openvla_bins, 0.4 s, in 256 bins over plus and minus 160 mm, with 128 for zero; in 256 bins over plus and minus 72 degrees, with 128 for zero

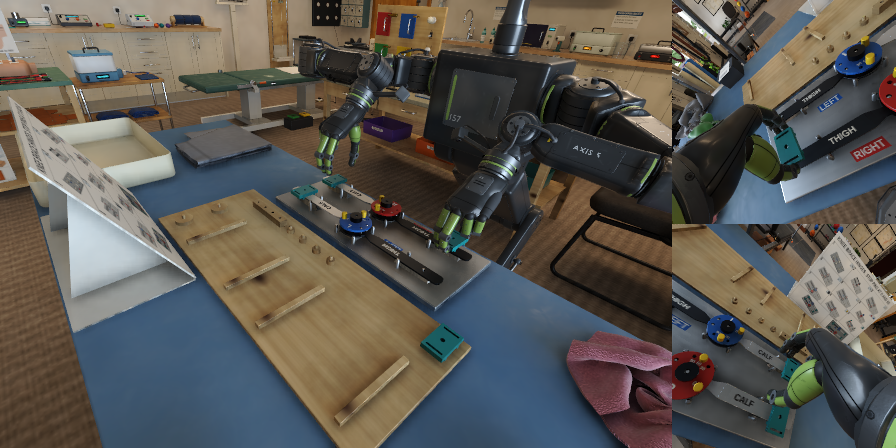R 9 -140 795, -6 83 55, -75 33 -58, 63, tips 15 8 124, 24 86 126, 6 86 126, -10 40 66, -21 39 59. L 230 28 660, -5 84 54, 75 -33 57, 53, tips 15 -12 124, 24 -80 125, 7 -80 125, -10 -43 56, -22 -42 51. Base. Camera 440, 4 -84 -55

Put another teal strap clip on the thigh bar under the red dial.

128 128 128 128 128 128 167 128 128 128 128 128 128 128 128 128 128 128 128 128 128 128 134 129 139 128 128 128 102 128 128 128 128 128 128 128 128 128 128 128 128 128 128 128 128 128 128
